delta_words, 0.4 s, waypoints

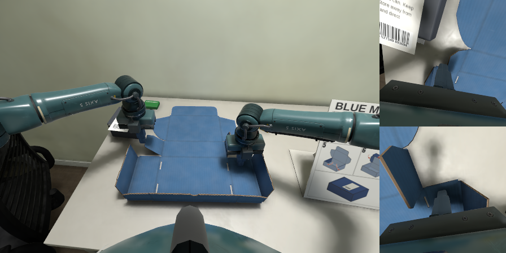R 179 518 357, 7 100 0, 100 -7 -2, 0. L -170 468 418, -1 100 0, 100 1 -2, 0. Base. Head 0 44. Camera 533, 0 69 72, 100 0 0

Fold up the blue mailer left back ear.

R down 5 tipaway 0 open 1 L right 52 up 11 near 1 tipright 3 B500500500
